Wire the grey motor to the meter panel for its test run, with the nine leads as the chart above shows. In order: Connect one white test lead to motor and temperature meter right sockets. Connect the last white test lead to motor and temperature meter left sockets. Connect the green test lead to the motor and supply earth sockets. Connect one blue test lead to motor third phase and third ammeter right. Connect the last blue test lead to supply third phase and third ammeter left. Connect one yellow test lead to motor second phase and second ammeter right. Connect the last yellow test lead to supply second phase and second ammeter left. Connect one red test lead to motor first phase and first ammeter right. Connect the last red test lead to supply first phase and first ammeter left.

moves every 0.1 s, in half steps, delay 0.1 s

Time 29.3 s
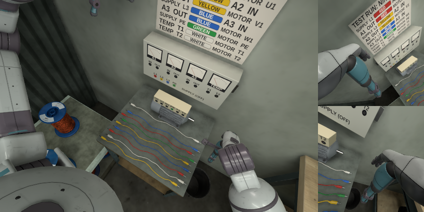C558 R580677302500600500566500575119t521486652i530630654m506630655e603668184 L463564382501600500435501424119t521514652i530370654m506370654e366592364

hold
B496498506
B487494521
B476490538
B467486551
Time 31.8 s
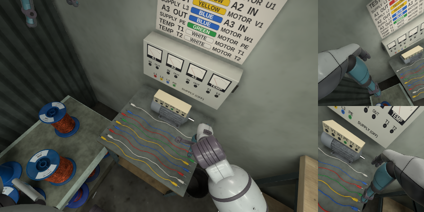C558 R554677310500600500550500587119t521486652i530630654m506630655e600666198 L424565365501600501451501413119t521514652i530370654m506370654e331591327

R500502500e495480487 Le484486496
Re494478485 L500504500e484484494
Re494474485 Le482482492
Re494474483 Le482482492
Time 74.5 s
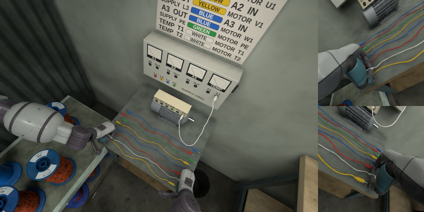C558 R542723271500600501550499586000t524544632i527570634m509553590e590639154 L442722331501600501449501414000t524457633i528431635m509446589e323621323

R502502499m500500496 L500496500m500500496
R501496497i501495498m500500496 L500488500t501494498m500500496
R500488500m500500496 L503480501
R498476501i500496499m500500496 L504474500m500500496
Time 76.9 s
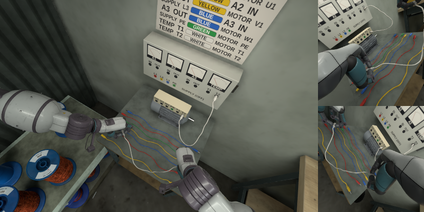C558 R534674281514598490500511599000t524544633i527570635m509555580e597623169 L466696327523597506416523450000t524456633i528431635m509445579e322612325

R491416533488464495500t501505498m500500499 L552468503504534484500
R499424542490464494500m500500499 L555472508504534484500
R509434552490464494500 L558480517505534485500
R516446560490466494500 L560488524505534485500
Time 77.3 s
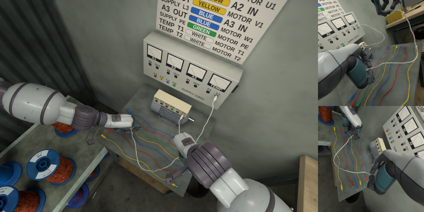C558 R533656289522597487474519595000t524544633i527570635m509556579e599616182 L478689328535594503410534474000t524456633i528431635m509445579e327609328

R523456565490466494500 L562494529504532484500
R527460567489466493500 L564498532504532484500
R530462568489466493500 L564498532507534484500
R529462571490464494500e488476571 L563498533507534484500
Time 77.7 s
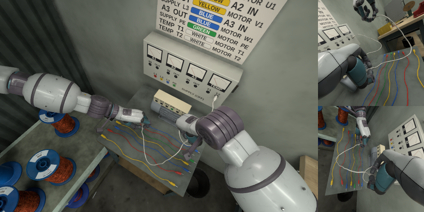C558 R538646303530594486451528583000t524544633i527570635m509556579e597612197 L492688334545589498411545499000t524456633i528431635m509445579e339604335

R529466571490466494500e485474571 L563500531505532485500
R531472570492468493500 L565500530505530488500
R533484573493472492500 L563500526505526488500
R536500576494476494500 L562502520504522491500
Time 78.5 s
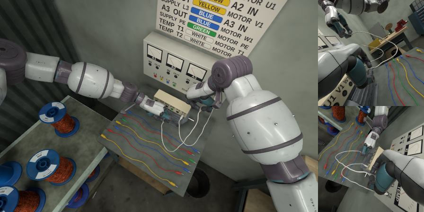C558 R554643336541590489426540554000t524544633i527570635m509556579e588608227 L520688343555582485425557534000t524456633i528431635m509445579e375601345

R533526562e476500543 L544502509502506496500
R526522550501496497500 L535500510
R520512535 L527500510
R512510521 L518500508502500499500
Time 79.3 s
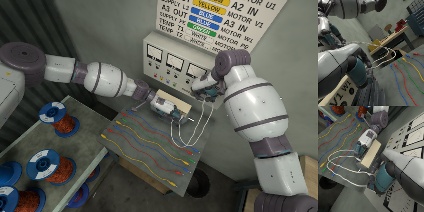C558 R562650351543590490424542550000t524544633i527570635m509556579e581608240 L532688346556581484428558538000t524456633i528431635m509445579e389604346

Rm500499503 L500500500
Rm500500503
hold
hold
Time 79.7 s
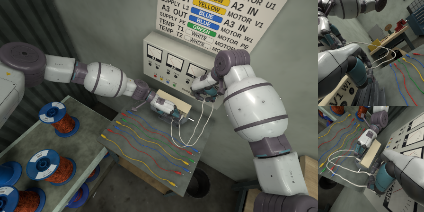C558 R562650351543590490424542550000t524544634i527570636m509555583e581608240 L532688346557581484428558537000t524456633i528431635m509445579e389604346

R502500503500498500500 L502500503
R504500507 L504500507498502501500
R506502510 L505502509
R506502510 L508502509
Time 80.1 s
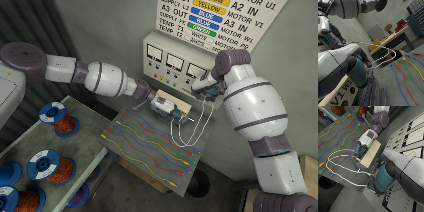C558 R563650352543590491424542549000t524544634i527570636m509555583e580608240 L532688347556581483428558538000t524456633i528431635m509445579e390604346

R504500511500498500500 L506502510
R503498510 L506498510
R504500507 L504498507
R506500506 L503500505
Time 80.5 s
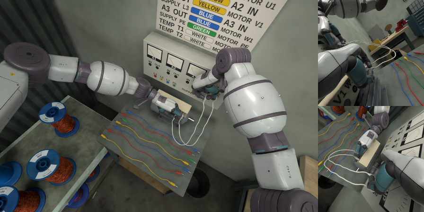C558 R564650355543590491423542549000t524544634i527570636m509555583e579608242 L534688349556581483428558538000t524456633i528431635m509445579e392604346

hold
R501500502 L502500503
hold
hold
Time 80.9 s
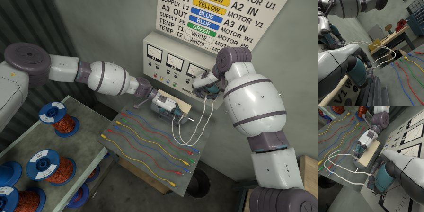C558 R564650355543590491423542549000t524544634i527570636m509555583e579608243 L534688350556581483428558538000t525456633i528431635m509445579e393604346

R498498501505498497500t501504498i501496498m500500501 L499498503503496498500t501493497i501507497m500499500
R497496502509496495500t500506497i501494496m500500499 L499494503507494496500t501488494i502511494m500499501
R497494502512494493500t501507497i502493496m500500498 L498492501510492494500t502484492i503514492
R495494503512494493500m500500497 L499490503510492494500
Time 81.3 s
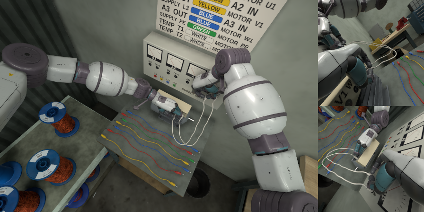C558 R564649356546589496423542549000t525544634i527570636m509555583e580608241 L534688350558580487428558538000t525456633i528431636m509444579e391605346

R496494505509494495500t501509496i502491495m500501497 L500492504507494496500i503515491m500500499
R499496505505496497500t500508496i501492495 L501494506
R501498506m500500498 L500496509502498499500t501484492
R504498507t500510495i501490494m500500499 L502496512
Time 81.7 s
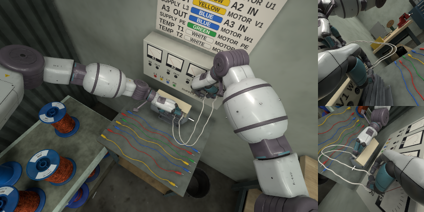C558 R564648356549587503423541549000t525544634i528570636m509556580e581608239 L534687350560580493428558537000t525456633i527431636m509444579e387607346

R505498509t500511495i501489494 L502496512
R504500511t500513494i502487493 L502498512
Rt501515493i503486492
Rt501516491i503485490 L501498506
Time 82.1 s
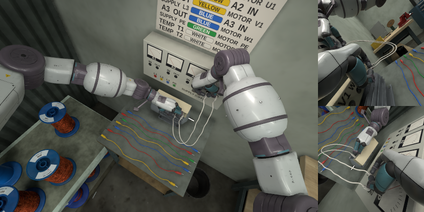C558 R565648358549587503423541549000t525544634i527570636m509556579e581608240 L535687351560580493428558537000t525456633i527431636m509444579e387607346

Rt501517491i504484490
hold
hold
hold
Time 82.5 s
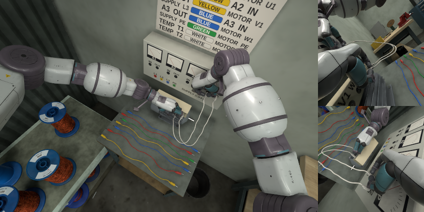C558 R564648358549587503423541549000t524544634i527570636m509556579e581608240 L535687351560580493428558537000t525456633i527431636m509444579e388607346

R502500503
hold
Rt501509496i502492496 Lt500492496i502508496
R501500502t501500500i500499500 L499498505t500501500i500501500
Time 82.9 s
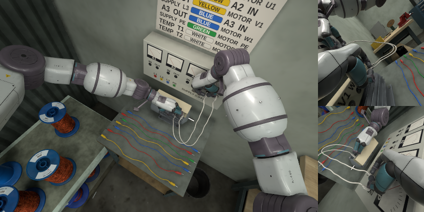C558 R564648358549587503423541549000t524544634i527570636m509556579e581608240 L535687351560580493428558537000t525456633i527431636m509444579e388607346

Rt500499500i500501500 L498498504i500499500
R500500500
R498502497t500498500i500501500 L498502497t500501500i500499500
R497504495498500501500i500502500 L498504492502502499500i500499500
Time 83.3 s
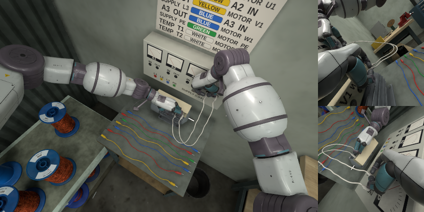C558 R564648358549587503423541549000t525543635i527571636m509556579e581608240 L534686352560579494428558537000t525458634i527430636m509444579e387607346

R497506490498498501500t500496500i499504500 L496504489503502498500t500504500i499496500
R498506488498496501500t500496500 L495506487504504500500
R498504488496496500500 L495506487504504500500t500502500m500501502
R497502490t500500499i500501499m500499505 L499504489503502498500t500499499i500498499m500501507
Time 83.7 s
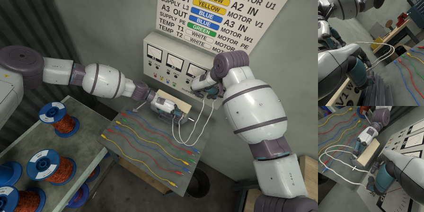C558 R564649355548587503422542547006t524539635i526574636m509556579e581609239 L533687350561579494429557540005t525461634i527426636m509444579e386608346

R496502493498498501500t500502499m500500507e502494496 L499504494t499498499m500502509
Rt500503499m500500507 L499500498502500499500t499498500m500501509
Rm500500507 Lm500500507
Rm500499506
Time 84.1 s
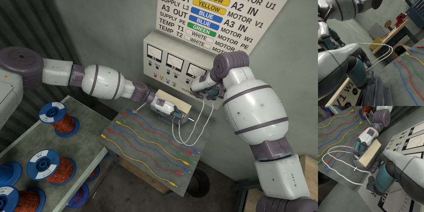C558 R563649354548588502421542545004t525541633i527575635m509555586e582608238 L533688348561579495430557542003t524459633i527425635m509446589e385608346

Rm500499505
Rt500503500i501496500 Lt500497500i500503500m500500501
R501500502t500505500i501495500 L499500503t500495500i501505500
Ri501495500
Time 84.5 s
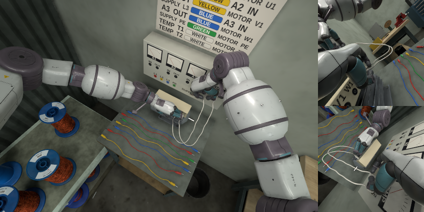C558 R563650354548588502421542545000t525543633i527573635m509554592e582608238 L533688348561579495429557542001t524457633i527426635m509446592e385608346

R501500502t499504500i500495500 L501500502t500496500i501505500
Rt499498500i500495500 Lt500502500i500505500
Rt500502498i500497498 Lt500499499i500502499
Rt501510495i502492495m500500497 L501500502t501493496i501506496m500500497
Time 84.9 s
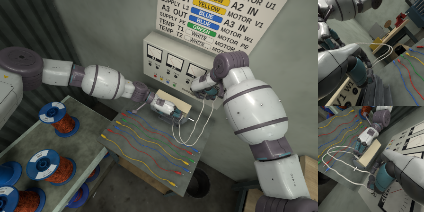C558 R563650354548588502421542545000t524544634i527568636m509554592e582608238 L533688348561579495429557542000t524456634i527432636m509446592e385609346

R502502503t502516492i503487492m500499496 L502500503t501488494i502509494m500501496
R503502505t502517492i503486492m500500496 L503500505t501487494i502510494m500500496
R505502509m500500496 L506500510i502511494m500500496
R506504515m500500496 L510502513t501486494i502512494m500500496
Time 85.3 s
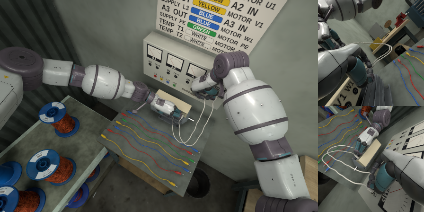C558 R564650354548588502421542545000t525546632i528567634m509554588e581608238 L533688349561579495429557542000t525453632i528432634m509446588e385609346

R508506518m500500496 L512504516t501485493i503513493m500500496
R512508521m500500496 L513504518m500500496
R515508522 L513504523m500500496
R513508523m500500496 L514504524m500500496
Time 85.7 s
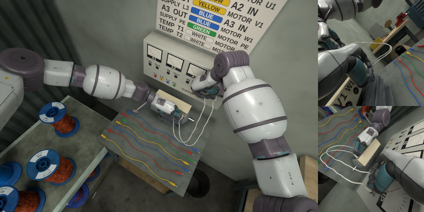C558 R564650356548588503421542545000t526546632i528567634m509554583e580608240 L534688350562579496430557542000t526453632i528433634m509446583e387609345

R513508523 L514506520
L515506522m500499498
Rt500515493m500502499
R513510523
hold
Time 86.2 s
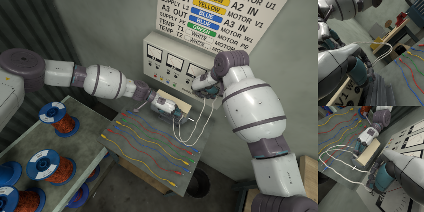C558 R564650356548587503421542545000t527546632i528566634m509555579e580609241 L535688351562579496430558542000t527453632i528433634m509445579e388609345

hold
R512508516 L510504517
R510506513 L507504512
R505504509 L504502507
R502502503 L501502502
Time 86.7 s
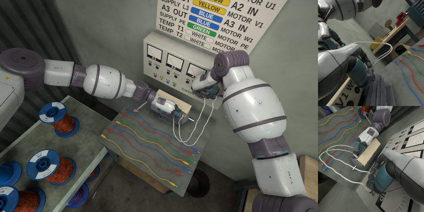C558 R564650356548587503421542545000t527546632i528566634m509556579e580609240 L534688350562579496430557542000t527453632i528433634m509445579e387609346

R500500500 L499500498
R498500497 L498500497
hold
R499500498
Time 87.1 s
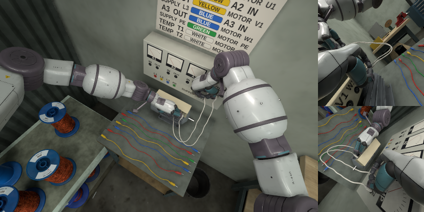C558 R564650356548588503421542545000t525546633i528567635m509556579e581609239 L534688350561579496429557541000t525453632i528433634m509445579e386609346

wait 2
Lm500499500
R500498500t501510495i502492495m500499503 L500498500t501491495i502508495m500500503
Rt500500499i500503499m500500507 Lt500501499i500498499m500500507
Rt499493501i499510501m500499512 Lt499508501i498491500m500503510
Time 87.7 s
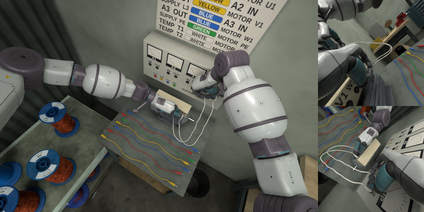C558 R564650356548588502421542545000t525546633i528567635m509555581e581609239 L534688350561579495429557541000t525453632i528432635m509445581e386609346

R497498499t499492501i498510500m500499510 L499498498t499509502i498490501m500501510
R496496498t498492501i498508501 L497496499t499508501
R494488497t499497500i499503500 L490490499t500503500
R489480497 L484482500
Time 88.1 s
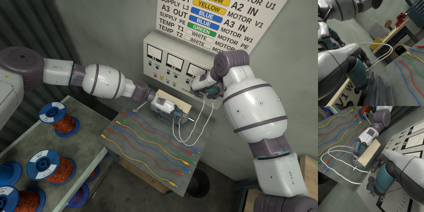C558 R564649355548588502421542545008t524538634i526578635m509554592e581608239 L533687350561579495429557542007t524462634i526422635m509446592e386608346

R483464498t500501500i500499500 L474470503t500499500
R479450500e497470511 L465460511t500499500
R479432507 L456448520
R482424513 L452444529
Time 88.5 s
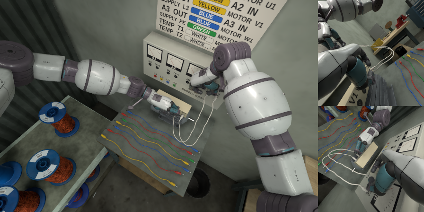C558 R560640355548588502421542545007t524538633i526578635m509554592e581605240 L527680351562579496429557542007t524462633i526422635m509446592e380604346

R485434513 L459452528
R490452510 L472464523
R495472507 L485480513
R498486504 L496488505
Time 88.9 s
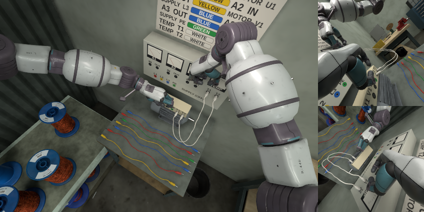C558 R557627358548588502421542545007t524539633i526578635m509554592e578598245 L519670357562579496430558542007t524461633i526422635m509446592e372595345

hold
R500498500 L500498500
hold
hold
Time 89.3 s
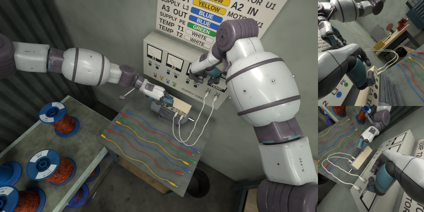C558 R557626358548588502421542545007t524539633i526578635m509554592e578597245 L519669357561579495429557542007t524461633i526422635m509446592e371594345

R502504487500502500500 L489504497499496503500
R505506472501506502500 L475506493498492504500
R511510447504510502500 L456510491494484506500
R515512425505516504500e545514426 L437514487493476508500
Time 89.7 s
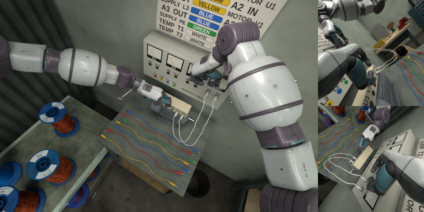C558 R557627354547588501422541548007t524539633i526578635m509554592e579598243 L515671356560580497427557538007t524461633i526422635m509446592e368593345

R518518407506522506500e552516406 L423520493491470512500
R520520399507526508500 L416520502490468515500
R526526396507530508500 L415524512490466515500
R528524399508534509500 L418524522490466515500
